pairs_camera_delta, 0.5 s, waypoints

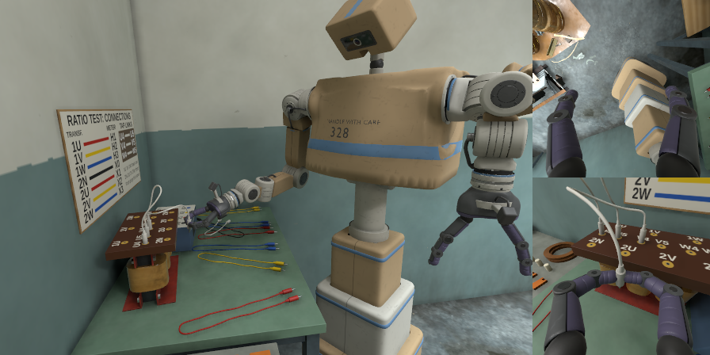R -247 147 899, -77 43 -47, -58 -17 80, 6, tips 0 -13 129, 0 10 130. L 400 161 549, 3 97 24, -96 -4 28, 126, tips 0 75 146, 0 -74 147. Base. Camera 531, -3 -97 -23

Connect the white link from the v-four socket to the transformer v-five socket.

R: position x=-111 y=-70 z=+1 rotation rx=+2.6 ry=+0.9 rz=-3.6 grip=-6 thumb thumb_x=+0 thumb_y=+15 thumb_z=-10 index index_x=+0 index_y=-24 index_z=-17 | L: position x=-1 y=+0 z=+0 rotation rx=-0.1 ry=+0.0 rz=-0.1 | base forward=+0 left=+0 turn_left=+0.0
